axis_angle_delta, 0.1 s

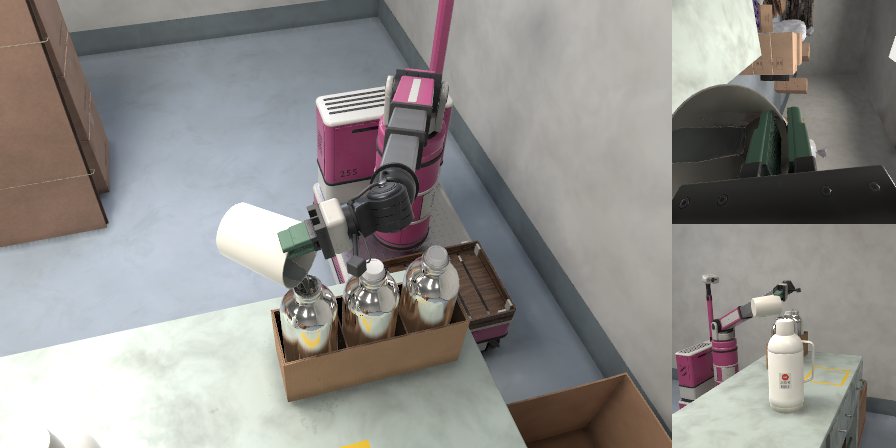R 718 -555 1239, 2 -98 -20, 10 -20 97, 11. Camera 1358 -646 1997, -65 18 -74, 26 97 0

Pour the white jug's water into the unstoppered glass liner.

position: 0.1 0.2 0.0; rotation: -0.79 0.62 0.01 1.1; gripper: 0.0
